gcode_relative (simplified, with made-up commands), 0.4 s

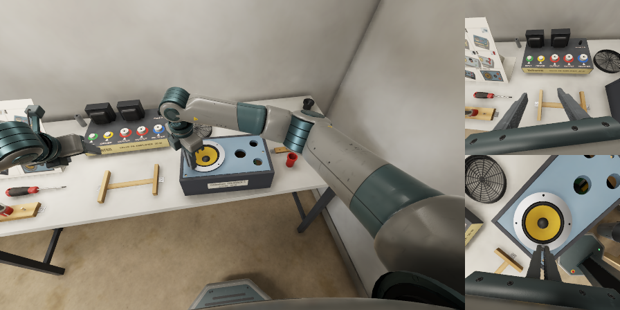R 565 90 135, 0 0 -100, -80 -61 0, 7. L 585 425 211, 56 14 -82, 24 -97 0, 78. Base. Camera 130 -6 723, 61 -7 -79, -11 -99 0

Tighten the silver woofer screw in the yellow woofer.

T1 G91 G1 X0.5 Y-0.2 Z1.1 A-0.3 B-0.3 C9.6 S22.3
